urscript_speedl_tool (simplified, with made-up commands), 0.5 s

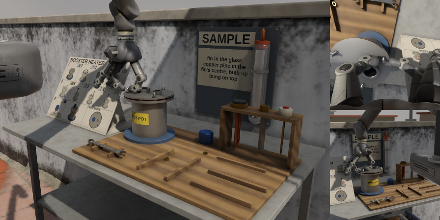R -135 207 1044, 0 100 0, -82 0 57, 21, tips 0 -23 158, 30 122 159, 0 20 160, -30 121 159. Base. Camera 385, 0 26 97, 100 0 0

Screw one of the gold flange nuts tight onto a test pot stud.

speedl(in_tool([0.017, -0.067, -0.073, 0.00, 0.00, 0.35]), a=5)
rq_move(221)
set_thumb([0.000, 0.000, 0.000])
set_index([0.000, 0.003, -0.002])
set_middle([0.000, 0.000, 0.000])
set_ring([0.000, 0.003, -0.002])
set_base([0.000, 0.000, 0.000])
